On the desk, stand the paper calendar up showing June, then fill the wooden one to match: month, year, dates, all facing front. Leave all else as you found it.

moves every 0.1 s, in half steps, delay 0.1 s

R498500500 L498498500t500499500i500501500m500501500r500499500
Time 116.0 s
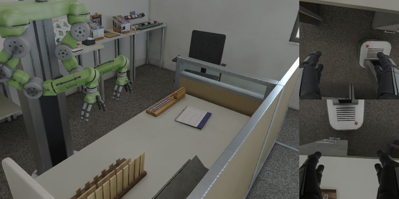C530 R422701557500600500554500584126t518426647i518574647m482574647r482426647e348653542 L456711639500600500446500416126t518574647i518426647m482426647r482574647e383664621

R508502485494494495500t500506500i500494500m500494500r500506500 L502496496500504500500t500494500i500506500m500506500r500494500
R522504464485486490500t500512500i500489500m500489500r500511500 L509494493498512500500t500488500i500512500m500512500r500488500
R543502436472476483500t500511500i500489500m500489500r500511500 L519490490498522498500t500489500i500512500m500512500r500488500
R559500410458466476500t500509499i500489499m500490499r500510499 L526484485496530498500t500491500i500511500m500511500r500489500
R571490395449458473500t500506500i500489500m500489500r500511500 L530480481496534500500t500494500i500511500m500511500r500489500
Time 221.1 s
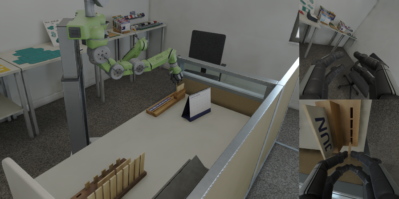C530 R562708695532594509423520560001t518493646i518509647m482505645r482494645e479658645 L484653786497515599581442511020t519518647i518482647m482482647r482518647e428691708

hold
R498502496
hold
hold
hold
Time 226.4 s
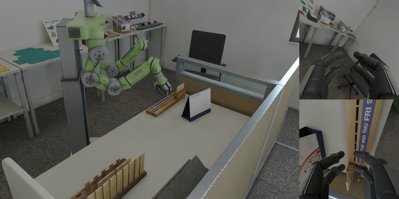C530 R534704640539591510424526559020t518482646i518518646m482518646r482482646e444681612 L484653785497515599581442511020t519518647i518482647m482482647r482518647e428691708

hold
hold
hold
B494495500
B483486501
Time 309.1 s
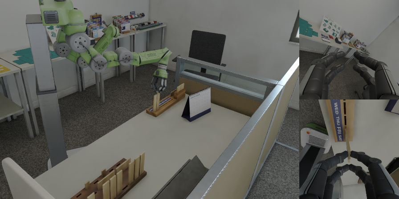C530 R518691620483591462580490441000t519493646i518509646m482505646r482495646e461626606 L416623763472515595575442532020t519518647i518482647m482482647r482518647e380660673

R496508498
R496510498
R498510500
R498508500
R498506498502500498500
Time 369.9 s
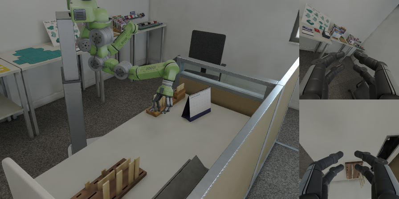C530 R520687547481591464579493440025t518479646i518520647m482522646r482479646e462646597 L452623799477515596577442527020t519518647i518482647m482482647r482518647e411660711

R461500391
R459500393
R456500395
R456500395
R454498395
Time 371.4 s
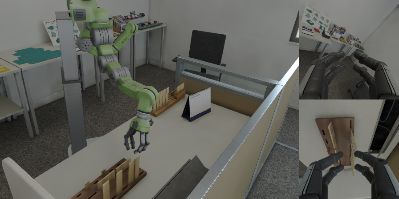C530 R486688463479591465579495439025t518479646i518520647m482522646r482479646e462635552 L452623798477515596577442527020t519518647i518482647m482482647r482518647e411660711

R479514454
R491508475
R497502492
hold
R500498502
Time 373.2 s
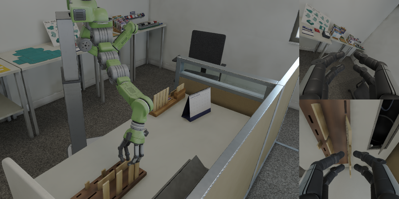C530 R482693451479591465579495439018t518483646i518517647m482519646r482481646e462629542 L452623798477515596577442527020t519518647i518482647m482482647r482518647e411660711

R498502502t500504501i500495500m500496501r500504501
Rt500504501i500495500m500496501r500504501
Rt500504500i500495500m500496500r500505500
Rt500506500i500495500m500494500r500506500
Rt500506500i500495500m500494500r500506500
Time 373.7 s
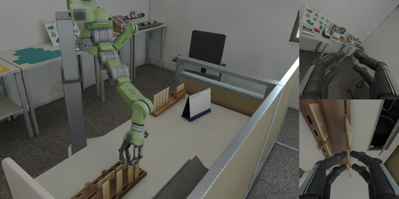C530 R482695451479591465579495439005t518489647i518510647m482513647r482487647e462629542 L452623799477515596577442527020t519518647i518482647m482482647r482518647e411660711

Rt500500499i500499500m500495500r500506500
Rt500499499i500499499m500494500r500506500
Rt500509496i500488495m500491496r500509496
Rt500517493i500479490m500483490r500517490
Rt500522489i500472484m500476484r500524484
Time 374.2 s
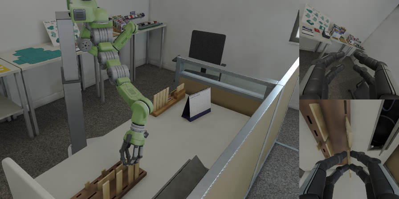C530 R482695451479591465579495439003t518490647i518509647m482507647r482494647e462629542 L452623798477515596577442527020t519518647i518482647m482482647r482518647e411660711

Rt500520490m500477486
Rr500522487
Rt500518491r500522487
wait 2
R498492502
R498484502
R498474502
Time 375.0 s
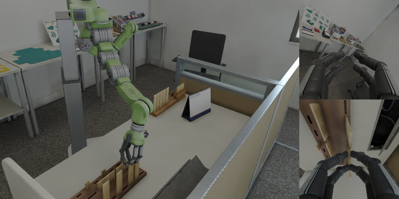C530 R482694451479591465579495439000t518493646i518509647m482505645r482495645e462629542 L452623798477515596577442527020t519518647i518482647m482482647r482518647e411660711

R496466504
R487448511
R480430520
R481422532e487506525
R487424545e491512527
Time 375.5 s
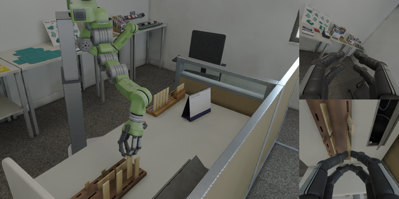C530 R480682453479591464579494439000t518493646i518509647m482505645r482495645e460629545 L452623798477515596577442527020t519518647i518482647m482482647r482518647e411660711

R503440569e498516542 Le498500498
R521460587e504520555 Le500504500
R538482600e510526561 Le502504500
R546496605504500502500
R548504605
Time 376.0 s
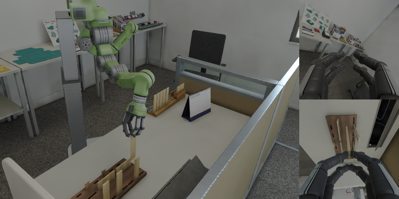C530 R484671473479591464579494439000t518493646i518509647m482505645r482495645e459634558 L452623799477515596577442527020t519518647i518482647m482482647r482518647e411660711

R548506605
R550508606
R550506606
R550506606
R548506605
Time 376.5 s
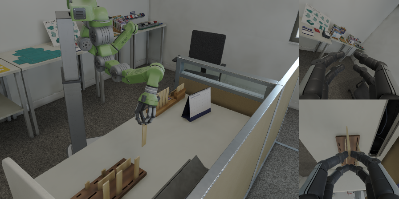C530 R497672500479591465579495439000t518493646i518509647m482505645r482495645e461640574 L452623798477515596577442527020t519518647i518482647m482482647r482518647e411660711

R548506605
R548506605
R547506607
R547504607
R545506607
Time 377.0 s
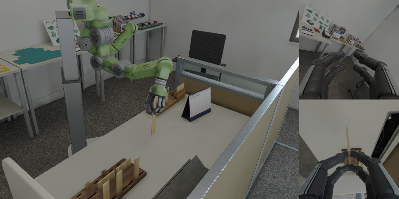C530 R510674527479591465579495439000t518493646i518509647m482505645r482495645e461639588 L452623799477515596577442527020t519518647i518482647m482482647r482518647e411660711

R543506609
R541506609e514494536
R541506609502500502500i500471483e517494534 Le504506502
R541506609e512496519 Le500498500
R539504609
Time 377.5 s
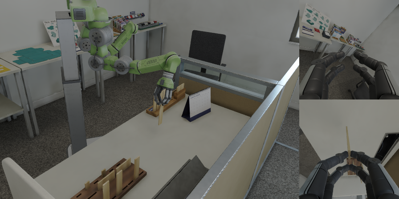C530 R521675555478591465579496439000t518493647i518508647m482505645r482495645e463637598 L452623799477515596577442527020t519518647i518482647m482482647r482518647e412660711

R535506608
R533506610
R533504610e525476533 Le502502500
R533506610504500500500
R533506610e533486535
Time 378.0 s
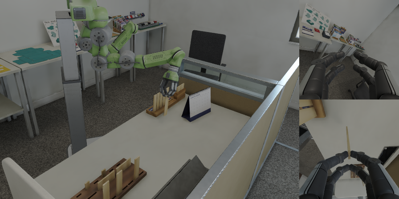C530 R531677583477591465579496439000t518493647i518508647m482505645r482495645e468632607 L452623799477515596577442527020t519518647i518482647m482482647r482518647e411660711

R531504610e534488538
R529504610
R527504609
R525506609e538484546
R527504609e541492548 Le502498500
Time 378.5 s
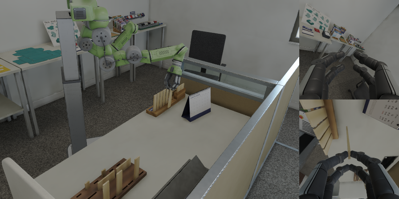C530 R539679612477591465579497439000t518493647i518508647m482505645r482495645e476627618 L452623799477515596577442527020t519518647i518482647m482482647r482518647e411660711

R527504609e545488553
R527504609e545490555 Le500496500
R519510607e539496554 Le500498500
R510516598e531500551 Le500496500
R489528573e506512537 Le500496500
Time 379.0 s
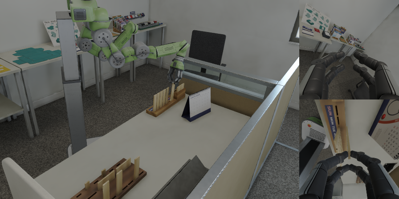C530 R545681641477591465579497439000t518493647i518508647m482505645r482495645e487624632 L452623799477515596577442527020t519518647i518482647m482482647r482518647e411660711

R469538545e486526519
R468534523e481526506
R481518510e492516503 Le502498500
R494504501e500504500
Re502500500
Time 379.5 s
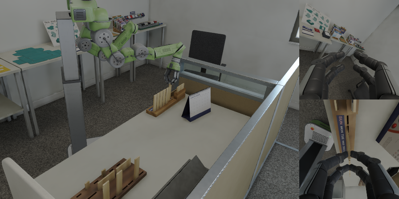C530 R540688650477591466579497439000t518493647i518508647m482505645r482495645e485628637 L452623799477515596577442527020t519518647i518482647m482482647r482518647e411659711

hold
hold
hold
hold
R496498496
hold
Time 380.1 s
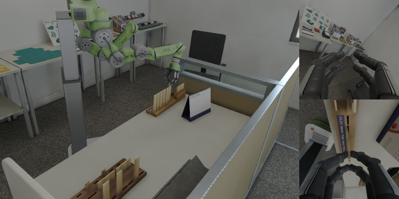C530 R540688650477591466579497439000t518493647i518508647m482505645r482495645e485628637 L452623799477515596577442527020t519518647i518482647m482482647r482518647e411659710

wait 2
R498500496
R503504494
R503506494
R500506496
R498504498
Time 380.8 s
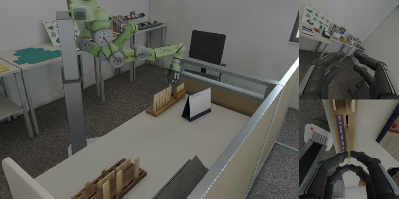C530 R541689649477591466579497439000t518493647i518508647m482505645r482495645e485629637 L452623799477515596577442527020t519518647i518482647m482482647r482518647e411659710

R498506500
R498506500498500498500
R498508500
R498508498
R498508498
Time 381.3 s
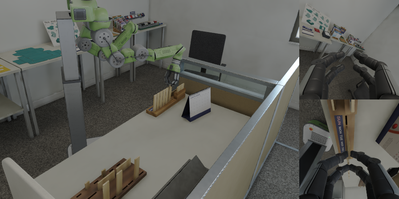C530 R541691649478591465579496439000t518493647i518508647m482505645r482495645e485630637 L452623799477515596577442527020t519518647i518482647m482482647r482518647e411659710

R498508498
R498510498
R498508498
R498508500
R498508500
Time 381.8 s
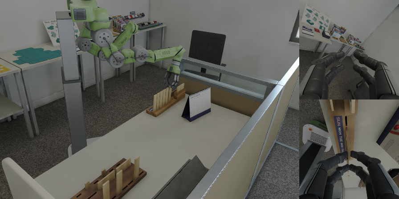C530 R541694649478591465579496439000t518493647i518508647m482505645r482495645e485632637 L452623799477515596577442527020t519518647i518482647m482482647r482518647e411659710

hold
R496502498
hold
hold
hold
